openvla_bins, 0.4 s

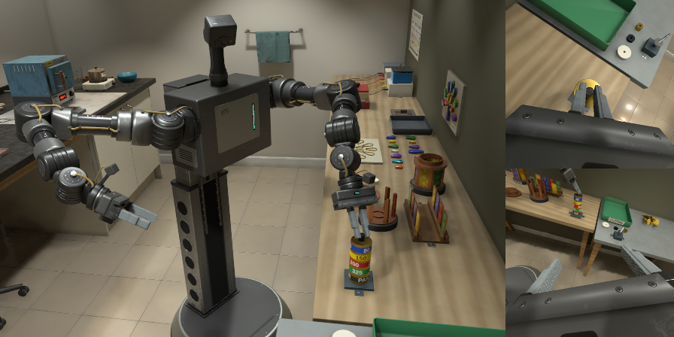R -264 131 1103, 90 42 8, 7 2 -100, 110. L 293 174 1171, 16 96 -22, -98 13 -16, 14. Base. Camera 1673, -5 -91 -42

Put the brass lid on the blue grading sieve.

128 128 128 128 128 128 255 128 128 128 128 128 128 117 128 128 128
